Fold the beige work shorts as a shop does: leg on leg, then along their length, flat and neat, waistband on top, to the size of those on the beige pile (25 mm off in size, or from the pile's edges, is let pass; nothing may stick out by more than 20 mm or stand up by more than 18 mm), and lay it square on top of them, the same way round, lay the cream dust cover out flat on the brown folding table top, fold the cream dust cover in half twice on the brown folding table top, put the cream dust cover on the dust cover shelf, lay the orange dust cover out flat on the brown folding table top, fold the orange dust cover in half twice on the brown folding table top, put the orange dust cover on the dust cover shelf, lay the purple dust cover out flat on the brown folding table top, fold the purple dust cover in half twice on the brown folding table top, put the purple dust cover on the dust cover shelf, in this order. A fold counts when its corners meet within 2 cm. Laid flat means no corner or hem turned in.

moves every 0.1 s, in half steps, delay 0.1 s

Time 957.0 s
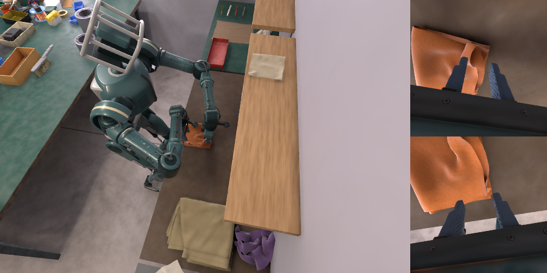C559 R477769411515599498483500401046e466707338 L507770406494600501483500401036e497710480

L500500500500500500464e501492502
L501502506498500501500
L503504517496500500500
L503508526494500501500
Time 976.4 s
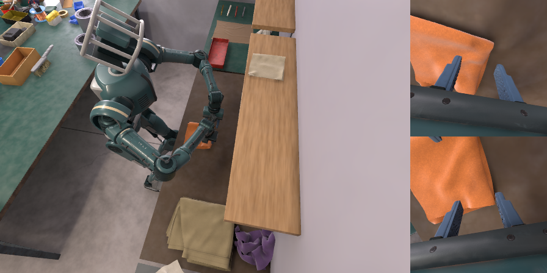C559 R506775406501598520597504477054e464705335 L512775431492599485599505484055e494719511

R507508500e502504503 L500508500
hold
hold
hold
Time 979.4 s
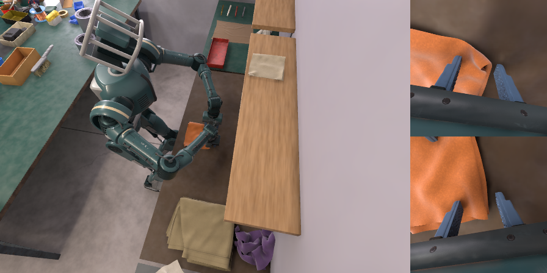C559 R508785406499598520598505483051e465711337 L511785432492599485599505484051e492724511

R495506503500500500496 L494506501501502502496
L494506501501502502500
R496506500501500502496 L493506500501500502496
R496506500 L493506500
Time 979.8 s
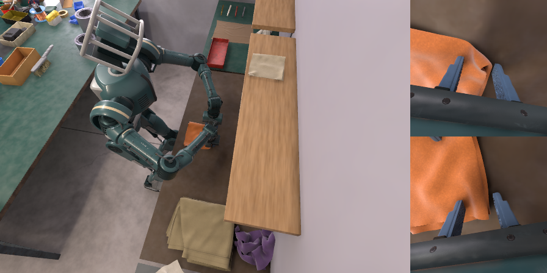C559 R507785406499598520598505483044e465711337 L511785432493599485599505484045e492724511

R496506500500500500496 L493506500499500503496
L492506502
R497506499500500500496 L494506501501500502496
R496506500 L494506501501500502500
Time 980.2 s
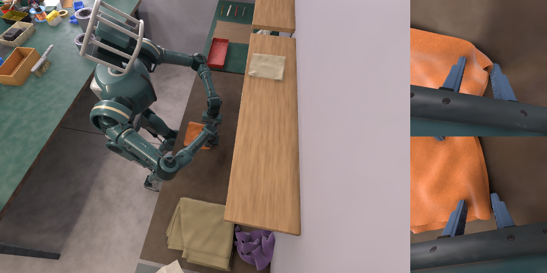C559 R507785406498598520598505483037e465711337 L510785432493599485599505484038e492724512

R497506499500500500496 L494506501501500502496
R496506500
R498506501500502500496 L496506500500500500496
R498506501
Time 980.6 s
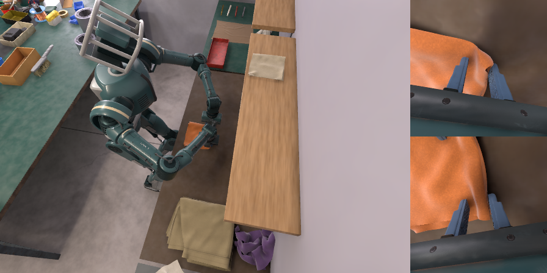C559 R506785407498598521598505483030e464711337 L509785432492599486599506484031e492724512

R497506499500500500496 L497506499498500501496
L496506500
R497506499500500500497 L497506502500500500497
R496506500 L496506500
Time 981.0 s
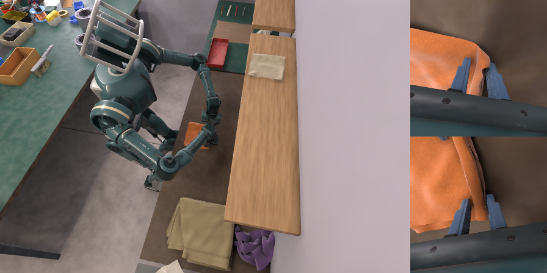C559 R506785407498598521598505483025e464711337 L509785432492599485599506484025e492724512

hold
R496508500 L496506500
R496506500 L494506501
R493506500
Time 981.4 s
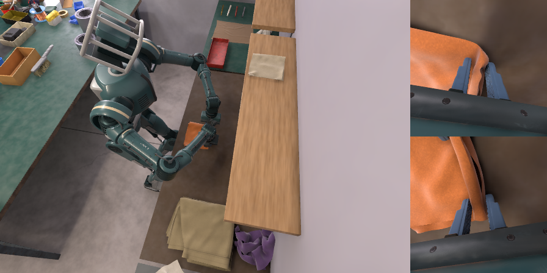C559 R505785407498598521598505483025e464711336 L508785432492599485599505484025e492724512

hold
hold
R497506499500500500496 L497506502501500502496
hold
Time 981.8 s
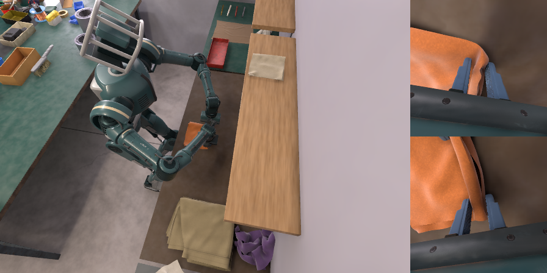C559 R505785407499598521598505483024e464711336 L508785432492599485599505484025e492724512

R496508500500500500496 L496506500501500502496
L496506500
R495506499498500501496 L496506500500500500496
R493508500 L494506501
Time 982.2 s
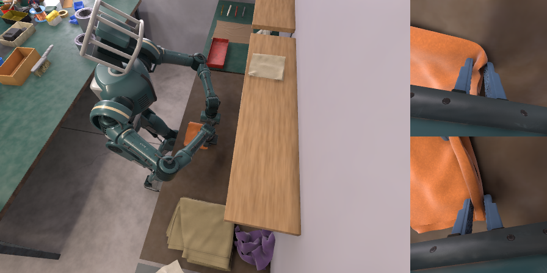C559 R505785407499598521598505483018e464711336 L508785432492599485599506484018e492724512

R493508500501500502496 L495506503500500500496
hold
L496506500501502502496
R493508500 L494506501
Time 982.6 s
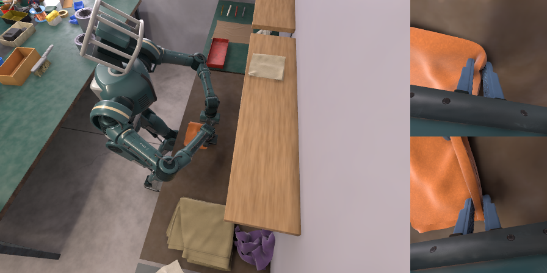C559 R504785407499598521598505483016e464711336 L507785432493599485599505484015e492724513

R493506500498500501496
R493508500 L495506503
R495508499498500501496 L495508503501500502496
hold
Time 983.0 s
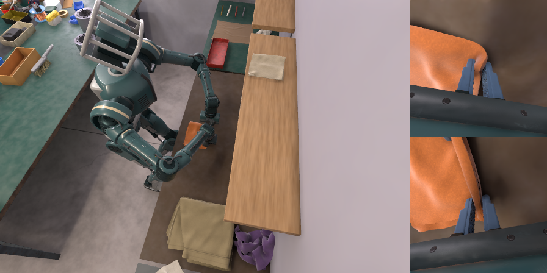C559 R504785407499598521598504483013e464711336 L507785432492599485598505484013e492724513

R492508498499500503497 L494506501501500502506
R492508498499500503497
R495508499499502503497 L497506502500500500506
R496508498499502503497
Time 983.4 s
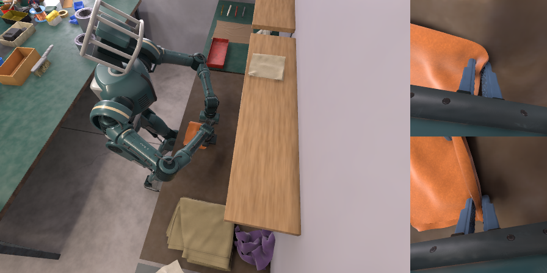C559 R503785407499598520598505483013e464711336 L506785432492599485599505484011e492724513

R496508498500500500497 L498506501500500500506
R495508499500500500497
L498508501501500502506
R496508498499500503497
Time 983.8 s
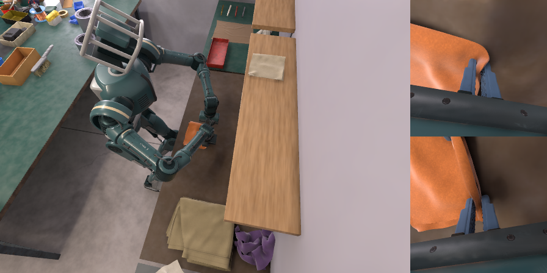C559 R503785407500598521598504482012e464711335 L506785432492599485599505484010e492724513

hold
hold
R496508498498500501496 L498506501500500500504
hold
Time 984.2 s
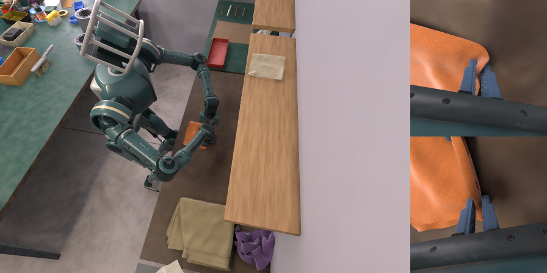C559 R503785407499598521598505482011e464711336 L506785432492599485599506484009e492724513

L498506501500500500504
R495506499
L499506503501500502504
R496508498499500503497
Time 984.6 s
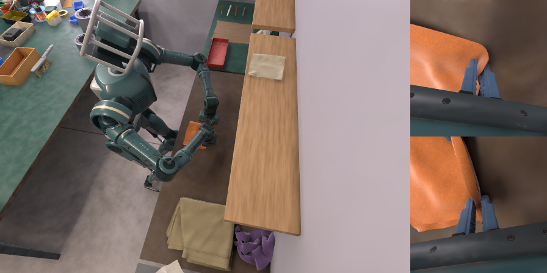C559 R503785408499598520598504483011e464711336 L506785432492599485599505484007e492724513

R496508498499500503497 L499506503500500500504
hold
R496506498500500500497
R496506498500500500497
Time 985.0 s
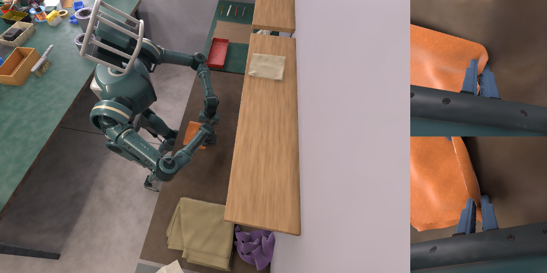C559 R503785408499598520598505483011e464711336 L506785432492599485599505484006e492724513

R496508498499500503497
R496508498499500503497
R496506498498500501497
R495504496 L499500503
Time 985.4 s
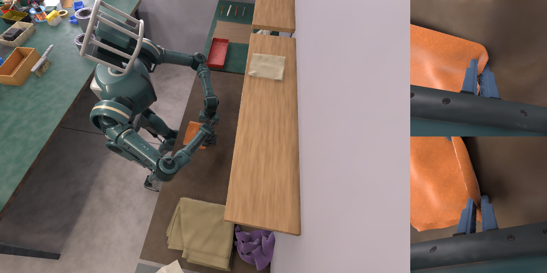C559 R503785408499598521598505483010e464711336 L506785432492599485599505484006e492724513

R494498497500500500497 L497494502502500499500
R490492499499500498500 L495486503502500496504
R488484500498500497497 L493478504501500495500
R488480500498500497500 L490474503500502496500
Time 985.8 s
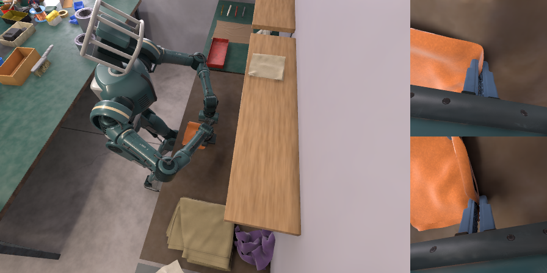C559 R502783408500598520598503483004e463710334 L505783432494599485599504484003e492723514

R491476501500500496500 L492474502500500496504
R491474501499500494500 L491476501500500496500
R489476502 L489476502500500496500
R489478502498500497504 L489478502500500496500
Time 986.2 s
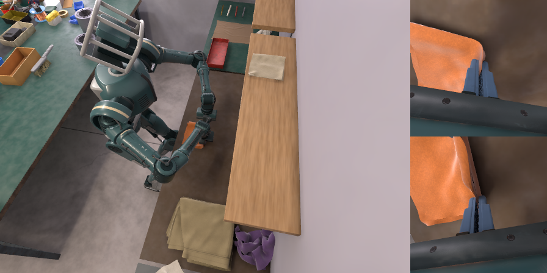C559 R500778408504598520599499483003e462707332 L503777433497599485599500483003e492721515

R491480501 L494480501500500496500
R493484500501500497500 L496484500
R496490500 L496490500
R498496501
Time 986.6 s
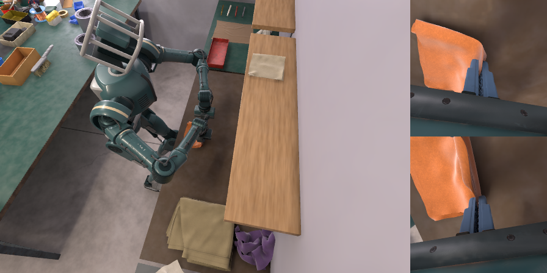C559 R498774408506598520598497483003e461705331 L501773433500599485599497483003e493720516

hold
L500500500
hold
R500498500
R498496501 L498496501499500498500
R494490501499500498500 L494490501
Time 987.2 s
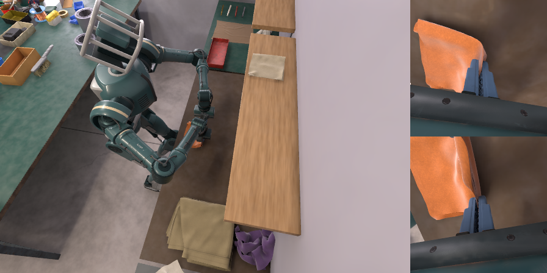C559 R498773408506598520598497483003e461705331 L501773433500599485599497483003e493720516

R492484502 L492484502499500498500
R489480502498500497500 L490480503499500498500
R489478502 L490478503499500498500
R488478503501500497500 L490478503500500496500
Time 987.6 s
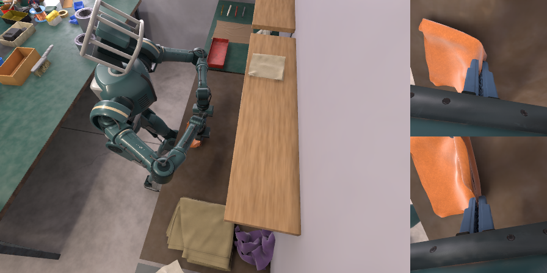C559 R496769408508598519598495483003e461703330 L499769433502599484599496483003e493718517

R490480503501500497500 L489480502
R492484502 L489484502499500498500
R494488501499500498500 L494488501
R497492502 L496492500
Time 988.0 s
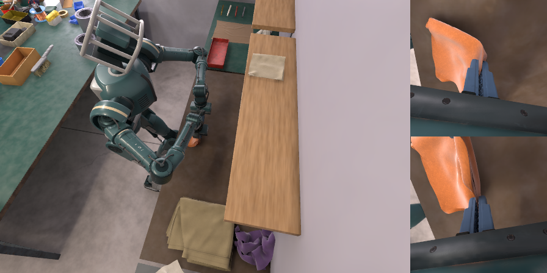C559 R494765409510598519598493483003e460702329 L497765434504599483598493483003e493717518

R498496501 L497496499
R498498501
hold
hold
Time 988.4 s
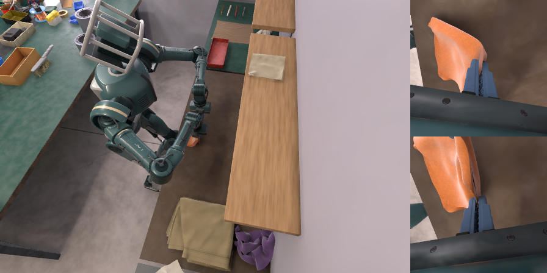C559 R493764409510598519598493483003e460701329 L497764434504599483598494483003e493717518

R496494500499500498500e501492502 L496494500499500498500
R492488502e500488500 L492486502
R488480503499500498500e500484496 L488478503501500497500
R485474502499500498500 L485474502501500497500e506488499
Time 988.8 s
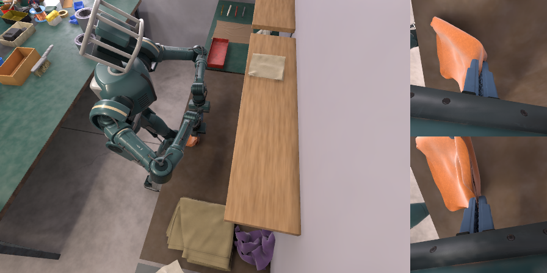C559 R492762410512598518598492483003e460699329 L495762434505598483598492484003e493715518

R485468502501500497500 L485470502501500497500
R488466503501500497500 L488466503500500496500
R489470502498500497500 L489470502
R492466502 L494468501499500498500
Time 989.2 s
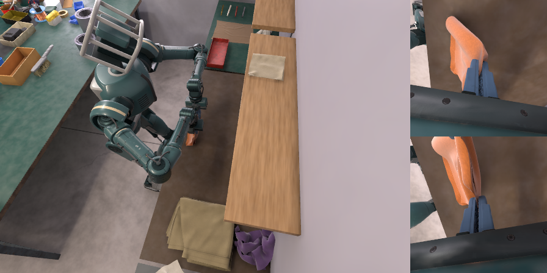C559 R489755410514597518598489483003e459695328 L492755434507598483598490484003e494712518

R494464501499500498500 L494466501498500497500
R496466500501500497500 L495466503500500496500
R496470500500500496500 L497470502
R497474499 L497474499499502498500
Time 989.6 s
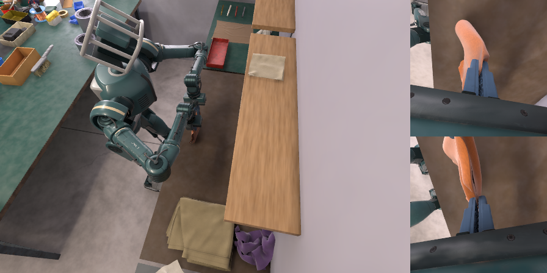C559 R488748410516597518598487483003e459691328 L491748435510598483598487484003e495708518

R500480500 L500480500499502498500
R500486500499498498500 L501486502
hold
R500498500500500500500 L500498500
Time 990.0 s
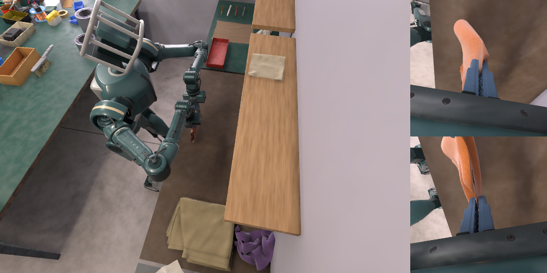C559 R488744410517597517598485484003e459690328 L491744435511598482598486483003e495707518

hold
hold
hold
hold
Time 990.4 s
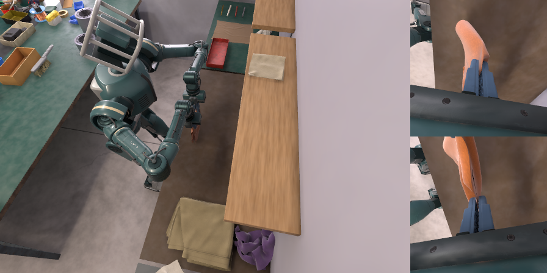C559 R488744410517597517598486483003e459690328 L491744435511598482598486483003e495707518

hold
hold
hold
hold
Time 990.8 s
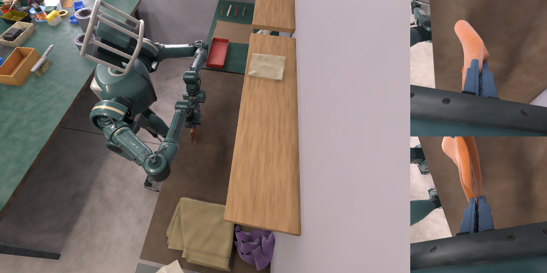C559 R488744410517597517598486483003e459690328 L491744435510598482598486483003e495707518

hold
R500498500 L500498500
R500488500e500488500 L500488500e500486500
R500474500e500474500 L500474500e500472500
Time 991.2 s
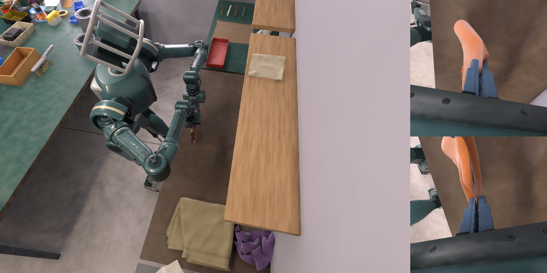C559 R488743410517597517598486483003e459689328 L491743435510598482598486483003e495706518

R500462500e500462500 L500464500e500460500
R500454500e500456500 L500454500e502456499
R500452500e500458500 L500452500e502458499
R500458500e500462500 L500458500e501460497
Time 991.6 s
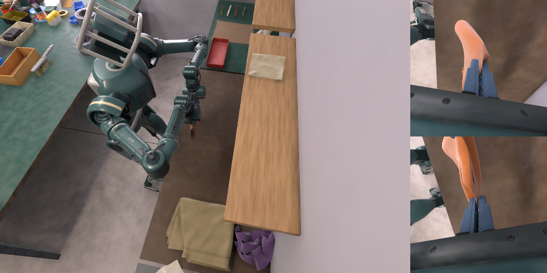C559 R488734410517597517598486483003e459680328 L491734435510598482598487483003e496697517

R500460500e500462500 L500460500e500460500
R500460500e500460500 L500460500e500462500
R500460500e500460500 L500460500e500462500
R500464500e500462500 L500464500e500462500
